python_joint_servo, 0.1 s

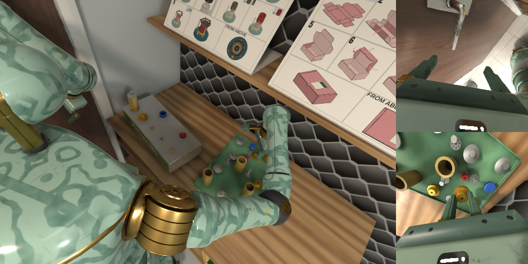R joints 51 50 -26 85 111 -139 -46, 512 -439 99, -1 -1 -100, 92 38 -1, 26. L joints 159 20 -131 138 155 -108 103, 310 250 283, 2 67 -74, -25 -71 -65, 110. Torso joints 292. Base. Camera -32 -308 772, 63 15 -76, 32 -94 8
right.servo_j([0.890, 0.881, -0.446, 1.487, 1.940, -2.431, -0.809])
right.gripper.move(0.026)
left.servo_j([2.768, 0.355, -2.295, 2.410, 2.713, -1.887, 1.805])
left.gripper.move(0.110)
torso.move(0.292)
base.move(0.000, 0.000, 0.000)

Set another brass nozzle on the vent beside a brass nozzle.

right.servo_j([0.981, 0.866, -0.559, 1.554, 2.059, -2.497, -0.899])
right.gripper.move(0.000)
left.servo_j([2.764, 0.355, -2.296, 2.410, 2.708, -1.884, 1.807])
torso.move(0.293)
